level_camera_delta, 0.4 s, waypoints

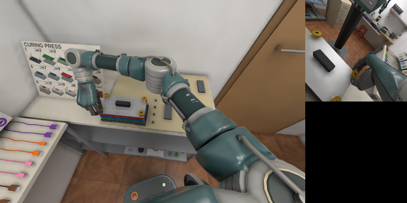R -246 463 303, 1 100 1, 14 1 -99, 19, tips 15 30 124, 24 65 126, 6 64 125, -10 40 61, -21 40 55. Base. Head -17 53. Camera 570, 0 80 59, 100 0 0

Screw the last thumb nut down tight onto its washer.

R502499500500603502485t501518494i499490497m500491496r500501496l500501497 B500500500 E500500
